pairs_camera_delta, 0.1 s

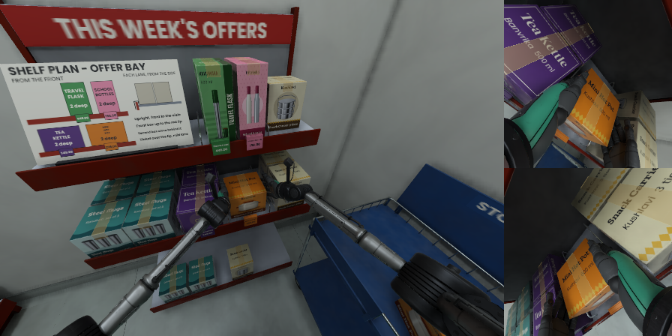R -1 78 700, -95 14 28, 26 -11 96, 27, tips 55 104 74, 26 141 100, 4 151 105, -18 145 97, -40 123 85. L -44 91 683, 73 -17 67, 67 -7 -74, 28, tips 55 -104 74, 27 -142 99, 4 -153 102, -18 -143 99, -40 -122 86. Base. Head 0 36. Camera 1428, 0 -79 -61

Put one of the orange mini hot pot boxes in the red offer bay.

R: position x=+2 y=-3 z=-13 rotation rx=-0.1 ry=-0.2 rz=+0.0 grip=+1 thumb thumb_x=+1 thumb_y=+0 thumb_z=+0 index index_x=+0 index_y=+1 index_z=-2 middle middle_x=+1 middle_y=+2 middle_z=-2 ring ring_x=+0 ring_y=+0 ring_z=+0 little little_x=+0 little_y=+0 little_z=+0 | L: position x=+0 y=-3 z=-13 rotation rx=+0.2 ry=+0.3 rz=-0.1 grip=+1 thumb thumb_x=+0 thumb_y=+0 thumb_z=+0 index index_x=+0 index_y=-2 index_z=-3 middle middle_x=+1 middle_y=-1 middle_z=+0 ring ring_x=+1 ring_y=-2 ring_z=-2 little little_x=-1 little_y=-1 little_z=-2 | base forward=+0 left=+0 turn_left=+0.0
